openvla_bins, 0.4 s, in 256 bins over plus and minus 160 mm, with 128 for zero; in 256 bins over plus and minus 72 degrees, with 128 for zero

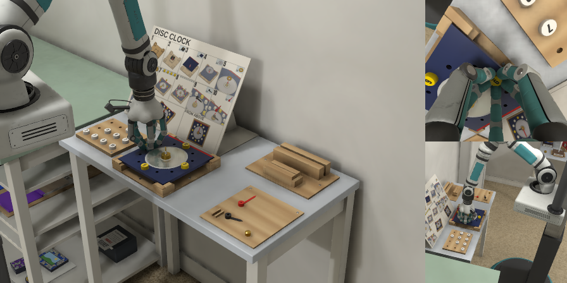R -185 7 1767, 2 87 50, 80 -31 51, 15, tips 0 -16 146, 15 -5 145, 9 12 145, -10 13 146, -15 -5 146. Base. Camera 923, -1 -87 -49

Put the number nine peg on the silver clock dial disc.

127 121 125 128 128 128 29 128 121 131 138 125 133 134 136 133 122 137 133 118 125 133 128 128 128
